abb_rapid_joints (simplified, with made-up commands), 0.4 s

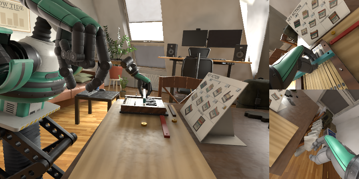R joints 140 97 -89 123 -90 90 -153, 421 -382 302, 1 0 -100, 100 -1 1, 21, tips 15 29 125, 24 65 126, 7 65 126, -10 40 66, -21 39 60. L joints 117 99 -105 128 60 -59 41, 476 383 111, 6 5 -100, -99 -9 -6, 9, tips 15 -36 124, 23 -59 125, 6 -59 125, -10 -42 56, -22 -42 51. Torso joints 163. Base. Camera 545 -659 352, -12 97 -20, 99 14 5
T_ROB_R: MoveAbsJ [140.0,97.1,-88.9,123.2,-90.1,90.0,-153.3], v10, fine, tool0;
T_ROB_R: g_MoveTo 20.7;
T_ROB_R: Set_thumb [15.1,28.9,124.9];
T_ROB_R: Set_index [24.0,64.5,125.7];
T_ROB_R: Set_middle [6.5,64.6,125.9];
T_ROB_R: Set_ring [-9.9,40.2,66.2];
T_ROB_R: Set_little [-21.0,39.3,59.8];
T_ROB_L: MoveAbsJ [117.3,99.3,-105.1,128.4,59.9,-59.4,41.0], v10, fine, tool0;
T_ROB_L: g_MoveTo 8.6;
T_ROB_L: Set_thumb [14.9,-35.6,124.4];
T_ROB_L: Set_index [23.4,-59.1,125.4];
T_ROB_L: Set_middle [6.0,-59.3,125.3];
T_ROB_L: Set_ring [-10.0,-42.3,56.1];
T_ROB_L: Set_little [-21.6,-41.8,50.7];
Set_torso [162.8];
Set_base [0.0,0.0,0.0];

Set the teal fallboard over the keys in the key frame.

T_ROB_R: MoveAbsJ [139.9,97.1,-88.9,123.1,-90.2,89.9,-153.3], v10, fine, tool0;
T_ROB_R: g_MoveTo 20.9;
T_ROB_R: Set_index [24.0,64.9,125.6];
T_ROB_R: Set_ring [-9.9,40.3,65.5];
T_ROB_R: Set_little [-21.7,39.4,59.4];
T_ROB_L: MoveAbsJ [118.8,104.8,-108.0,133.1,58.3,-58.9,40.7], v80, fine, tool0;
T_ROB_L: g_MoveTo 0.0;
T_ROB_L: Set_thumb [17.0,-55.4,117.0];
T_ROB_L: Set_index [21.7,-49.0,121.7];
T_ROB_L: Set_middle [5.3,-50.2,121.3];
T_ROB_L: Set_ring [-10.4,-41.7,56.8];
T_ROB_L: Set_little [-21.2,-41.8,50.6];
